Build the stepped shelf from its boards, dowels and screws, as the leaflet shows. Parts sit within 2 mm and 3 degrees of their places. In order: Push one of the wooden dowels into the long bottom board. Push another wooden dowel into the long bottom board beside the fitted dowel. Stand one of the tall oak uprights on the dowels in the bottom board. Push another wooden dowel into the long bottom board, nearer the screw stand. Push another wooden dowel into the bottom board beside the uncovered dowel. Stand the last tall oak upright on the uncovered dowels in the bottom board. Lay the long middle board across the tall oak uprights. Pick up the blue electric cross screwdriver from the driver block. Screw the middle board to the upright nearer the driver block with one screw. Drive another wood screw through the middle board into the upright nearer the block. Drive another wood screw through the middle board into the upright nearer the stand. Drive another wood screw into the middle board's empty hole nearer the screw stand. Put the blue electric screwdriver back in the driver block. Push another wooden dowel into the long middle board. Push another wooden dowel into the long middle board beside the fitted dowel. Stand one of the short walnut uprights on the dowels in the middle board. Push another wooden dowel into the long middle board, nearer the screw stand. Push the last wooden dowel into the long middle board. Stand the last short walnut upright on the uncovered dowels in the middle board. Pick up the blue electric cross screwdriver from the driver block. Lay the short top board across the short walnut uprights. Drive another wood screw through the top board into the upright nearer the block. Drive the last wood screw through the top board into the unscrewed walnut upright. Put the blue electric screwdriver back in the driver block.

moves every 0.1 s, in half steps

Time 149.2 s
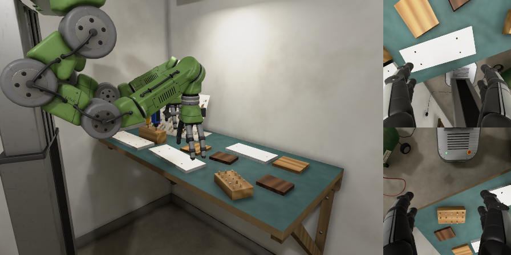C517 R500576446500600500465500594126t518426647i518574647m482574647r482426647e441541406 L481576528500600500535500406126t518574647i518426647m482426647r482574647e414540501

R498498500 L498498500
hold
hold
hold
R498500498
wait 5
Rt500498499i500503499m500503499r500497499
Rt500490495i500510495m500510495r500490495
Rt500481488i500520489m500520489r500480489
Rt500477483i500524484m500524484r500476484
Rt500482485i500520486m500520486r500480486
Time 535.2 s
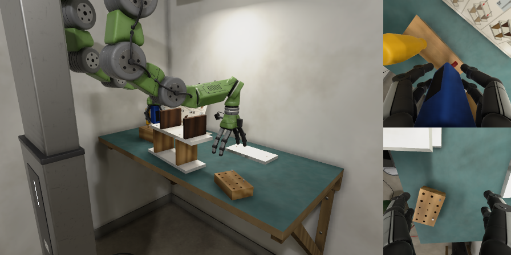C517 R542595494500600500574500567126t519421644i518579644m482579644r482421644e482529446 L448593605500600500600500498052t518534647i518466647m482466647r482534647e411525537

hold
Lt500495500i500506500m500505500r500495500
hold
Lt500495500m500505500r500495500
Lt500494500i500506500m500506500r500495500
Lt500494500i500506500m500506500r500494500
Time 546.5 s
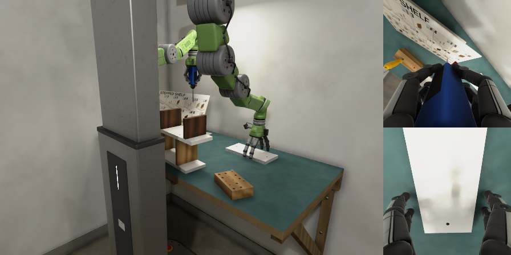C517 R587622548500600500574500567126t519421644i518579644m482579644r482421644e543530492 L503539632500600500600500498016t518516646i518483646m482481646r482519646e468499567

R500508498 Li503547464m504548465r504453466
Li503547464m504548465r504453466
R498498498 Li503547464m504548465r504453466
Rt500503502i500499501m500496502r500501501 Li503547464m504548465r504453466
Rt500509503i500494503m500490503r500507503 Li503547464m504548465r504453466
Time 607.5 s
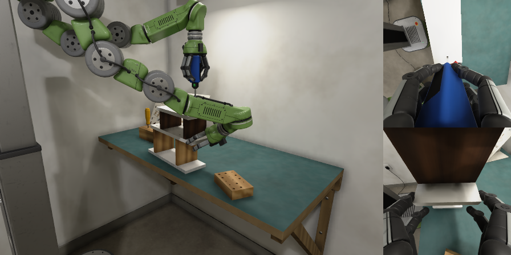C517 R513592499450560562578500563115t518434645i518565645m482549647r482453647e474524446 L505523508501600497586501551015t520515645i518483646m482482645r482519645e430482508

hold
L494522501
L494524501
L494528501
R502498500 L495532503
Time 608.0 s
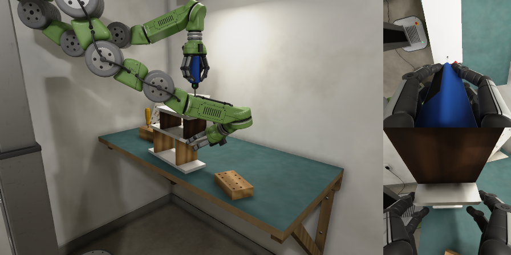C517 R513592499450560562578500563115t518434645i518565645m482549647r482453647e474524446 L505524508501600497586500552015t520515645i518483645m482482645r482519645e430483508

R502500500 L495536503
L493538503
L495538503
L495540503
hold
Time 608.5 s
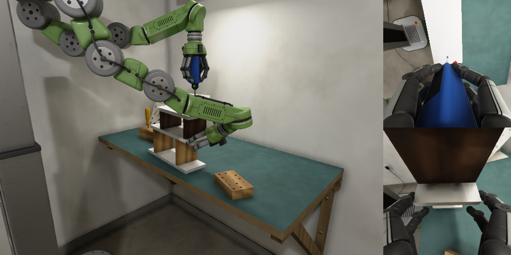C517 R513592499450560562578500563115t518434645i518565645m482549647r482453647e475524446 L505525508501600497586500552015t520515645i518483645m482482645r482519645e430483509

hold
hold
hold
hold
hold
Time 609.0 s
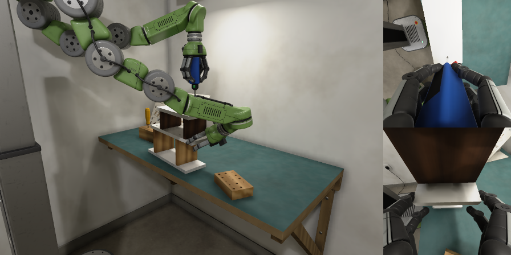C517 R513592499450560562578500563115t518434645i518565645m482549647r482453647e475524446 L505525508501600497585501552015t520515645i518483645m482482645r482519645e430484509

hold
hold
hold
hold
hold
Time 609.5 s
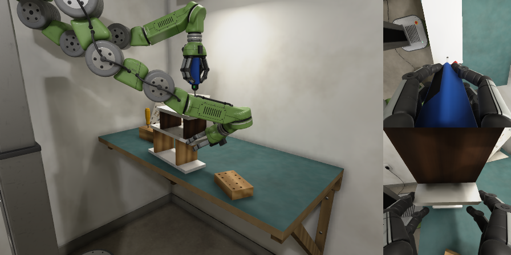C517 R513592499450560562578500563115t518434645i518565645m482549647r482453647e475524446 L505525508501600497585501552015t520515645i518483645m482482645r482519645e430484509

hold
L496534501
L496536501
L494538501
L493540503
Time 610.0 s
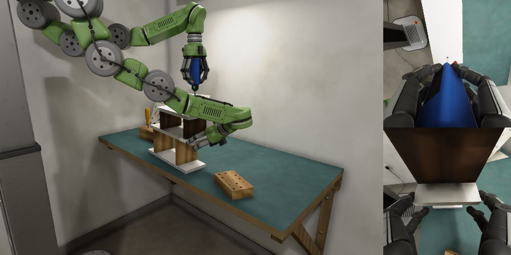C517 R513592499450560562578500563115t518434645i518565645m482549647r482453647e475524446 L505526508501600497585501552015t520515645i518483645m482482645r482519645e430484508

hold
L495540503
L496540501
hold
L495540503
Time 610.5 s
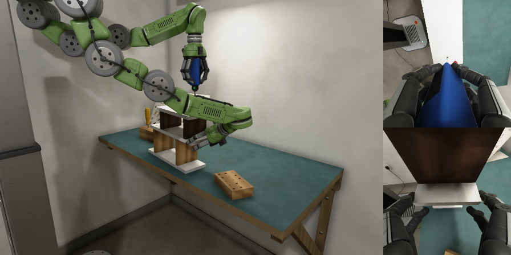C517 R513592499450560562578500563115t518434645i518565645m482549647r482453647e475524446 L505526508501600497585501552015t521514645i518483645m482482645r482519645e430484508

L495540503
L493540503
L493540503
hold
L496542501
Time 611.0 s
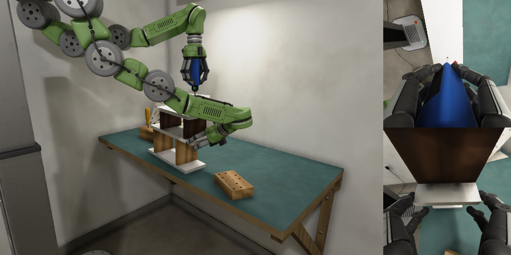C517 R513592499450560562578500563115t518434645i518565645m482549647r482453647e475524446 L505527508501600497585501552015t521514644i518483645m482482645r482519645e430485509

hold
hold
L493542503
hold
hold
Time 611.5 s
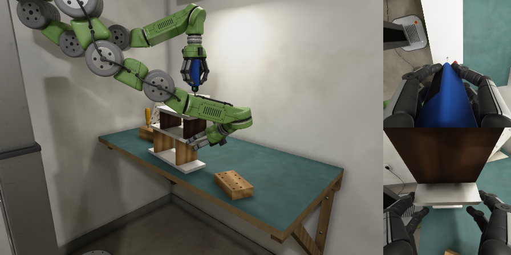C517 R513592499450560562578500563115t518434645i518565645m482549647r482453647e475524446 L505527508501600497585500552015t521514644i518483645m482482645r482519645e430485508

L495542503
hold
hold
hold
L493542503
